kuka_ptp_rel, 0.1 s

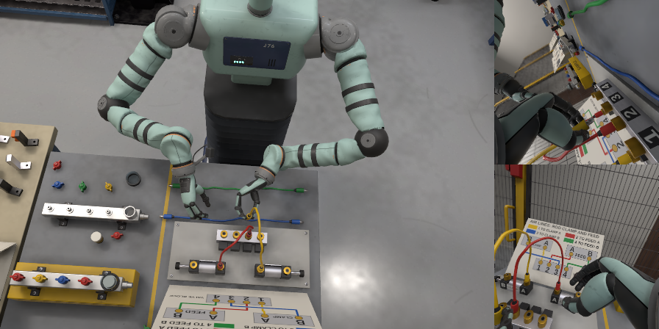R joints 38 44 -32 120 49 -79 103, 515 -110 1052, 25 53 -81, 97 -20 17, 21, tips 13 23 104, 18 56 106, 3 56 105. L joints 73 37 -105 109 -11 -77 69, 498 14 963, 95 11 -29, -15 98 -15, 10, tips 13 -27 104, 18 -50 105, 4 -50 105. Torso joints 321. Base. Camera 859 -43 2120, -42 4 -91, -5 100 6

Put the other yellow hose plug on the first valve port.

R: GRIP(20.9)
L: PTP_REL {A1 0.74, A2 1.54, A3 -1.89, A4 -1.12, A5 -4.70, A6 2.26, A7 0.30}
L: GRIP(0.0)
